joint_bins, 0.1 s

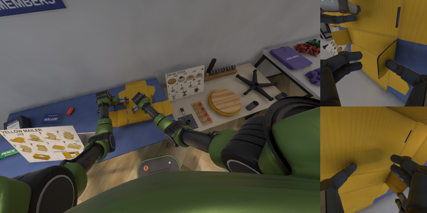R joints -30 23 62 -20 -77 -72, 577 78 35, 9 44 -89, -35 85 38, 70, tips 0 -44 143, 12 42 144, -12 43 144. L joints 5 23 63 5 -71 -95, 656 169 62, 20 -69 -70, 16 73 -67, 43, tips 0 31 129, 12 -29 131, -12 -29 131. Torso joints 695. Base. Camera 95 -11 903, 48 -10 -87, -20 -98 0

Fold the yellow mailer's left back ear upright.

128 128 128 128 128 128 175 128 128 128 128 128 128 128 128 128 125 128 125 127 132 131 84 128 128 128 128 128 128 128 128 128 128 128 128 128
